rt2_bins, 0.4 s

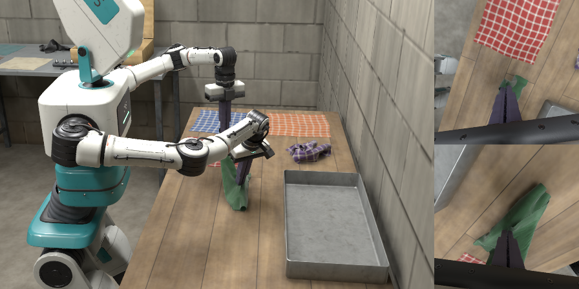R 498 112 47, -17 30 -94, -87 -50 0, 2. L 445 220 187, 0 0 -100, 91 42 0, 2. Base. Camera 432 -1441 876, -1 91 -41, 100 1 0

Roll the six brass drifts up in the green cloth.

0 128 125 133 126 128 123 249 128 128 128 128 128 128 249 128 128 128
